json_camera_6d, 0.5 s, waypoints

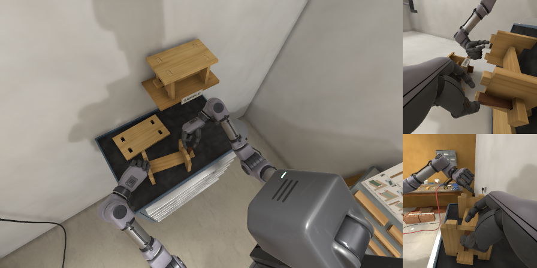R -55 56 923, -12 91 40, -93 4 -36, 16, tips 15 25 124, 22 68 125, 5 44 74, -11 40 66, -27 38 59. L -265 135 856, -14 -46 88, -78 60 19, 17, tips 15 -24 124, 22 -68 126, 5 -44 74, -11 -40 66, -27 -38 59. Base. Camera 1001, 11 -46 -88
{"right": {"position": [-0.055, 0.056, 0.923], "rotation": [0.341, 0.411, -0.845, -0.933, 0.036, -0.359], "gripper": 0.016, "thumb": [0.015, 0.025, 0.124], "index": [0.022, 0.068, 0.125], "middle": [0.005, 0.044, 0.074], "ring": [-0.011, 0.040, 0.066], "little": [-0.027, 0.038, 0.059]}, "left": {"position": [-0.265, 0.135, 0.856], "rotation": [0.613, 0.657, 0.439, -0.778, 0.599, 0.189], "gripper": 0.017, "thumb": [0.015, -0.024, 0.124], "index": [0.022, -0.068, 0.126], "middle": [0.005, -0.044, 0.074], "ring": [-0.011, -0.040, 0.066], "little": [-0.027, -0.038, 0.059]}, "base": [0.000, 0.000, 0.000]}

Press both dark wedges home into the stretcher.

{"right": {"position": [-0.047, 0.045, 0.919], "rotation": [0.476, 0.615, -0.629, -0.850, 0.137, -0.509], "gripper": 0.016, "thumb": [0.015, 0.025, 0.124], "index": [0.022, 0.068, 0.125], "middle": [0.005, 0.043, 0.074], "ring": [-0.011, 0.040, 0.066], "little": [-0.027, 0.038, 0.059]}, "left": {"position": [-0.285, 0.127, 0.843], "rotation": [0.673, 0.722, 0.161, -0.738, 0.669, 0.088], "gripper": 0.016, "thumb": [0.015, -0.024, 0.124], "index": [0.022, -0.068, 0.126], "middle": [0.005, -0.044, 0.074], "ring": [-0.011, -0.040, 0.066], "little": [-0.027, -0.038, 0.058]}, "base": [0.000, 0.000, 0.000]}
